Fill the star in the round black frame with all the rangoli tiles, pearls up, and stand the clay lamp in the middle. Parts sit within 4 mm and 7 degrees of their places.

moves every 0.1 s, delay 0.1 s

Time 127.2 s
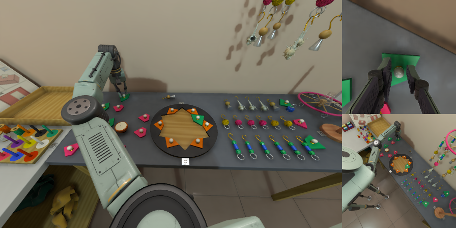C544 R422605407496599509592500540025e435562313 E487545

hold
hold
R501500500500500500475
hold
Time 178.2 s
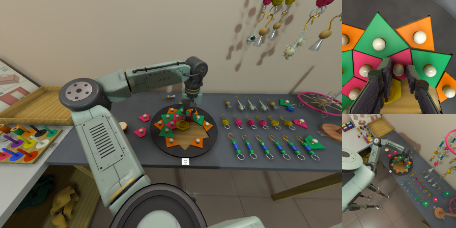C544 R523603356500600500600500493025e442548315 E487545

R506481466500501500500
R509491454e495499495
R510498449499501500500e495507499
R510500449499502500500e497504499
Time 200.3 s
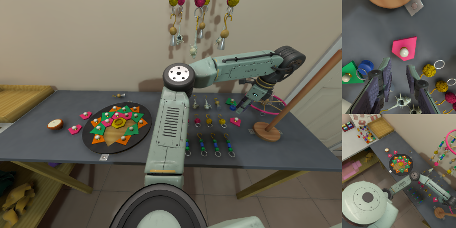C544 R589594358488598513432501427025e506545332 E487545

R525500548501517501500e539509494
R515501553501513501500
R506501554501508500500
R496504551501504500500
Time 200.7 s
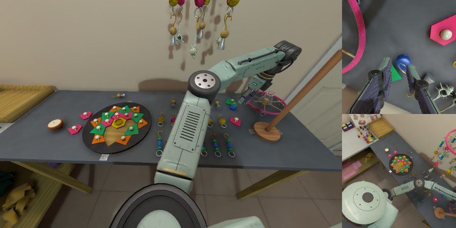C544 R599594378489598515417499444025e524549329 E487545

R490508544
R491512528
R496514511
R497509504
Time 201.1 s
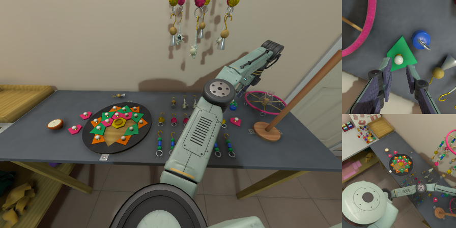C544 R597597392489598515416499446025e536554326 E487545

R498503502
hold
hold
R499509502
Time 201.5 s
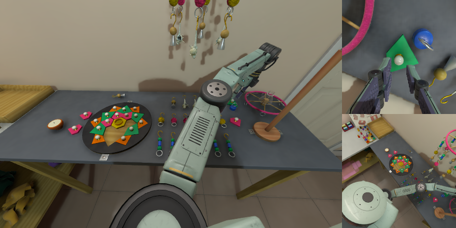C544 R596599393489598516416500445025e534556327 E487545

R498518504
R499519503
R500513501e494503502
Re496499501
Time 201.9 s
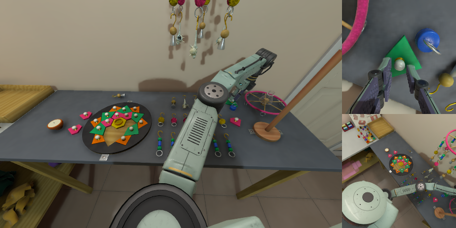C544 R596605394489598516416500445025e533558328 E487545

R499502500
hold
R500500500500500500475
hold
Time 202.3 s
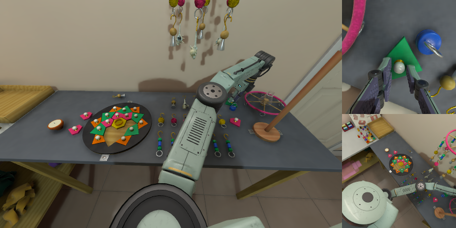C544 R596607394489598516416500445025e532559329 E487545

hold
hold
hold
hold
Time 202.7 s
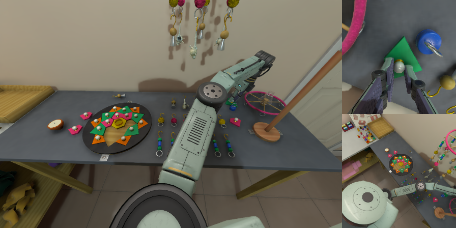C544 R596607394489598516416500445017e532559329 E487545

R500497501
R500491502
R501482501
R501474501
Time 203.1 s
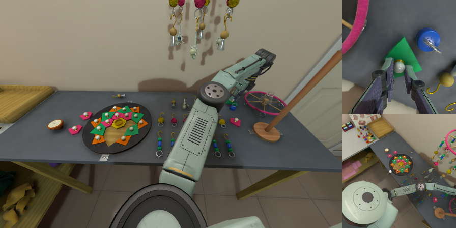C544 R596604394489598516416500445017e533558328 E487545

R500473499
R500478497
R502485487
R504492471e473488508
